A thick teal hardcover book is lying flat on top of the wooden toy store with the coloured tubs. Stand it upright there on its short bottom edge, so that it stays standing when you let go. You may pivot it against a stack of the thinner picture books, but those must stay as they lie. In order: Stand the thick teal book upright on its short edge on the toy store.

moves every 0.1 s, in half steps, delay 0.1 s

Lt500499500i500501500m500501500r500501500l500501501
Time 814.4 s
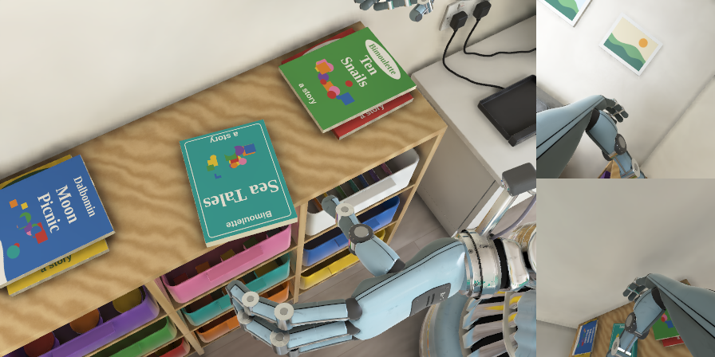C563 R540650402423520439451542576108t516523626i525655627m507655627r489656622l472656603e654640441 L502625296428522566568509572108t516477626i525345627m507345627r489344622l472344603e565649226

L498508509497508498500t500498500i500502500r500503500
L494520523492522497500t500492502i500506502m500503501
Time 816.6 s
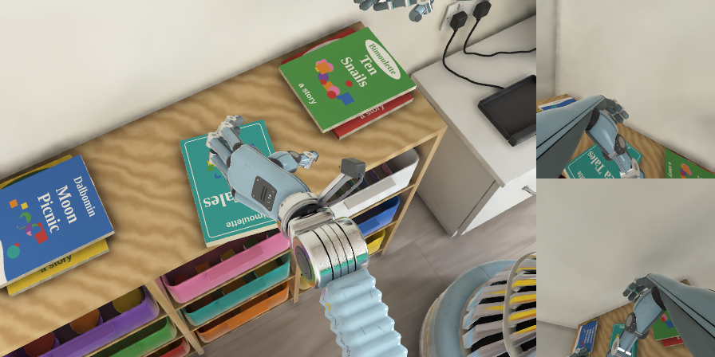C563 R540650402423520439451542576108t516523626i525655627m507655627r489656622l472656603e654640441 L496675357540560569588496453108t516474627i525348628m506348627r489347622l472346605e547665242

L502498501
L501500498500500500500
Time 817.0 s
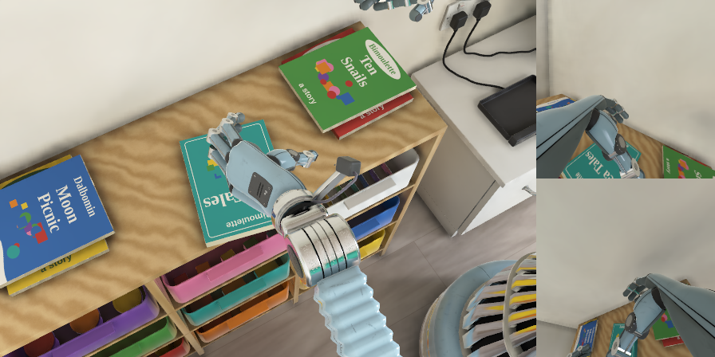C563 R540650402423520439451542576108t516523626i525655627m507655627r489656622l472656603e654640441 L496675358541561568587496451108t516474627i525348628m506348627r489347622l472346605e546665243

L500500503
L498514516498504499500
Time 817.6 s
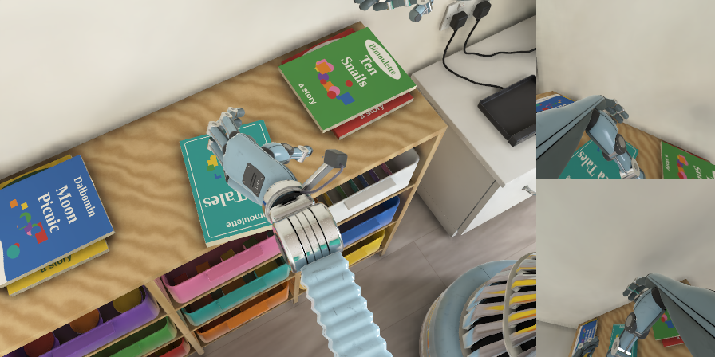C563 R540650402423520439451542576108t516523626i525655627m507655627r489656622l472656603e654640441 L495683365545562565584495446108t516474627i525348628m506348627r489347622l472346605e543669249

L488560557497508498500
L490562558497508500500
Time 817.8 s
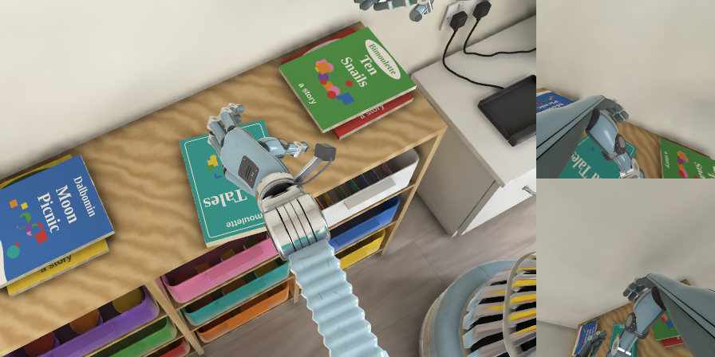C563 R540650402423520439451542576108t516523626i525655627m507655627r489656622l472656603e654640441 L494689371548562562582493443108t516474627i525348628m506348627r489347622l472346605e540673255

L490562558497508500500
L490562558498508499500
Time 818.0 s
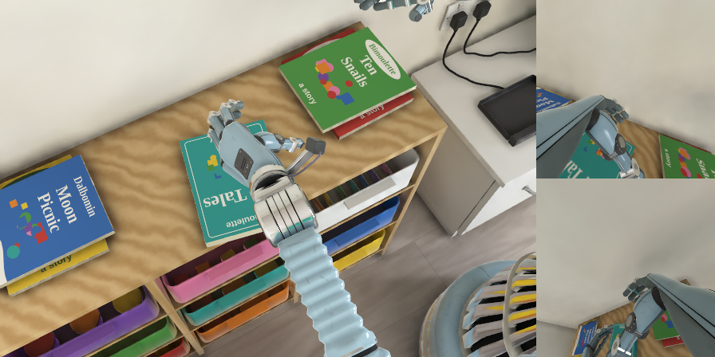C563 R540650402423520439451542576108t516523626i525655627m507655627r489656622l472656603e654640441 L493696378550562560580492440108t516474627i525348628m506348627r489347622l472346605e538677261

L490564558498508499500
L490562555497508500500e495528565
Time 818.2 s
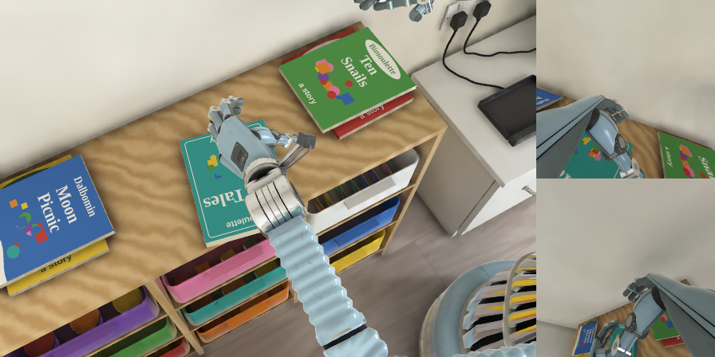C563 R540650402423520439451542576108t516523626i525655627m507655627r489656622l472656603e654640441 L492703384553562557578491438108t516474627i525348628m506348627r489347622l472346605e537681269

L492558552497506500500
L493552545497506500500
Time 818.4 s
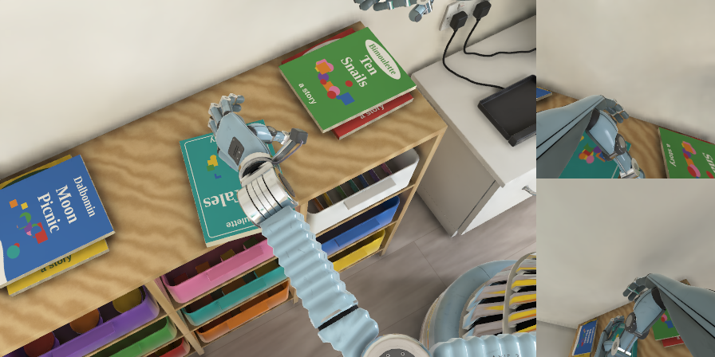C563 R540650402423520439451542576108t516523626i525655627m507655627r489656622l472656603e654640441 L491710390555563555575490435108t516474627i525348628m506348627r489347622l472346605e536685276

L493546538497508500500
L493538528497508500500
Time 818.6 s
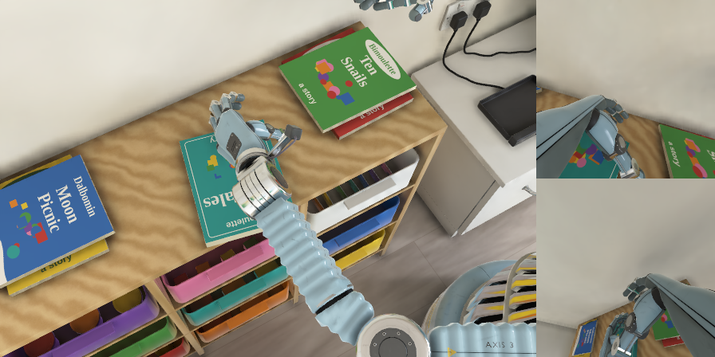C563 R540650402423520439451542576108t516523626i525655627m507655627r489656622l472656603e654640441 L490716395557563552573489433108t516474627i525348628m506348627r489347622l472346605e536688283

L496532518497506500500
L504518498498504499500
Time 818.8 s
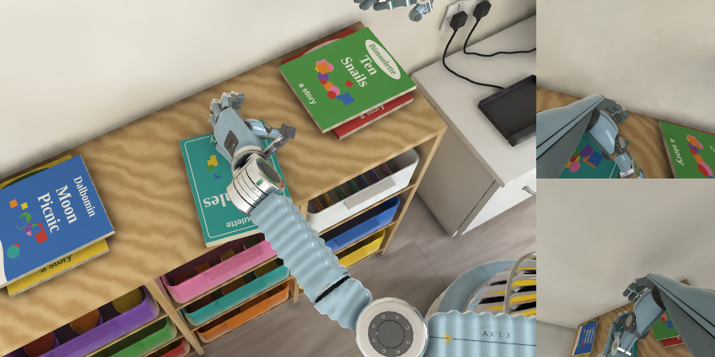C563 R540650402423520439451542576108t516523626i525655627m507655627r489656622l472656603e654640441 L489720398559564550571489431108t516474627i525348628m506348627r489347622l473346604e537690289

L510508477
L517506462
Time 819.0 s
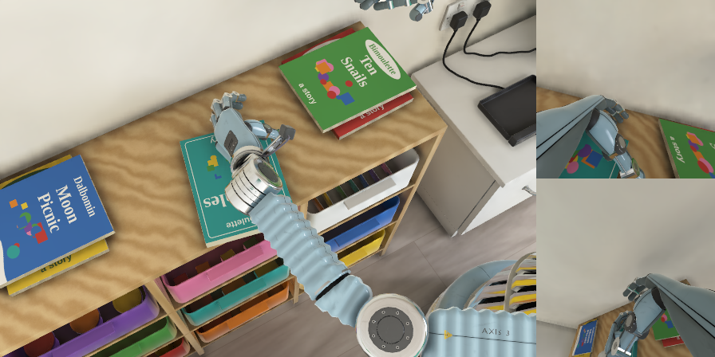C563 R540650402423520439451542576108t516523626i525655627m507655627r489656622l472656603e654640441 L490721397560564549570489429108t516474627i525348628m506348627r489347622l474345603e538691291

R501498498 L523506457
L526504454l497502502
